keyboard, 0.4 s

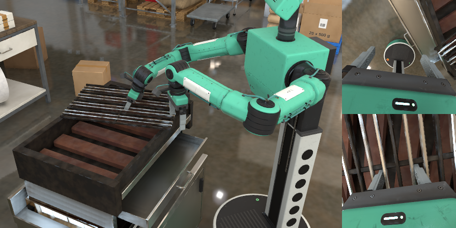R -216 986 1673, -43 90 8, 18 0 98, 65. L 29 809 1277, 0 100 0, -32 0 95, 110. Camera 2017, 0 52 85, 100 -1 0

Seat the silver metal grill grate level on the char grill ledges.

R> d17 f22 w38 e14 x15
